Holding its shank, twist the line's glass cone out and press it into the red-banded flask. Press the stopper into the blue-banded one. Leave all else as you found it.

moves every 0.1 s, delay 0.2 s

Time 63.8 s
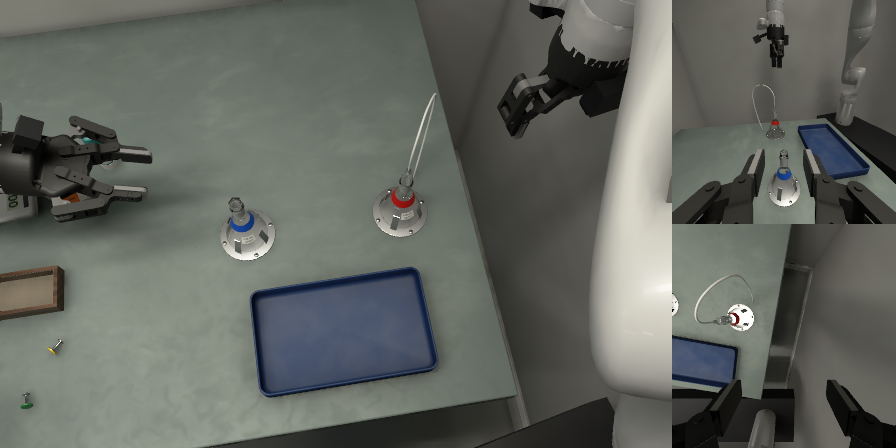C568 R560654346500600500594500534085e543569269 L437670336598521501501500400042e359628261

hold
hold
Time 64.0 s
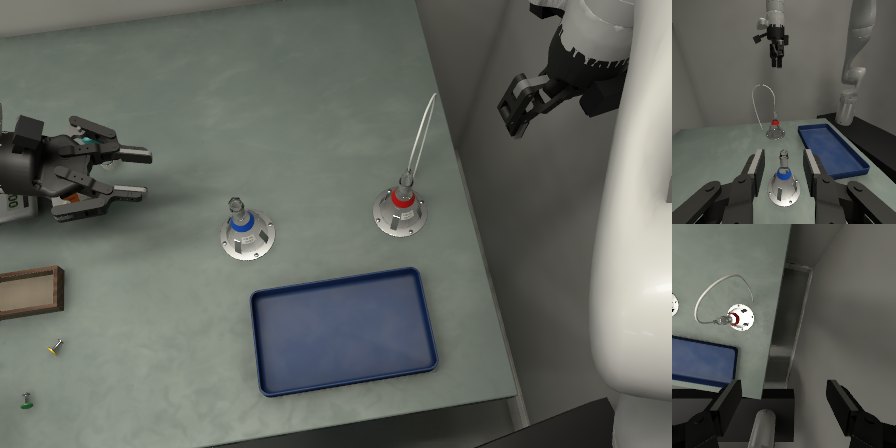C568 R560654346500600500594500534085e543569269 L437670336598521501501500400042e359628261

hold
hold
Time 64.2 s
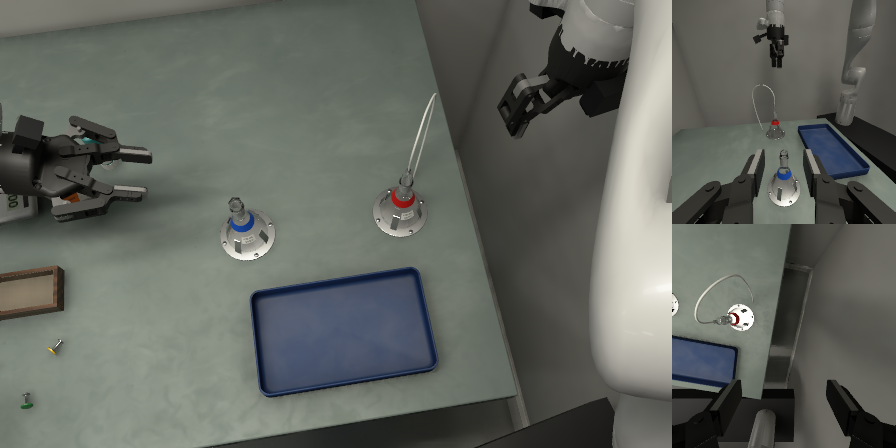C568 R560654346500600500594500534085e543569269 L437670336598521501501500400042e359628261

done
